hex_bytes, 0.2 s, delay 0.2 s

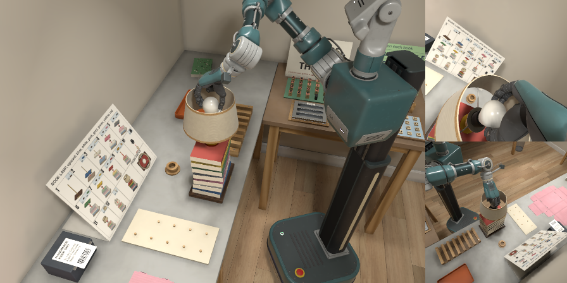R -15 663 870, 1 100 -1, -92 1 39, 48, tips 13 15 124, 25 78 126, 6 79 125, -10 43 56, -22 42 51. Base. Camera 1054, -1 69 72, 100 1 0

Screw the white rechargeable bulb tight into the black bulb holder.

7F78057FD7F681383EAA2800800800800800800800800800800800800800800800801802803
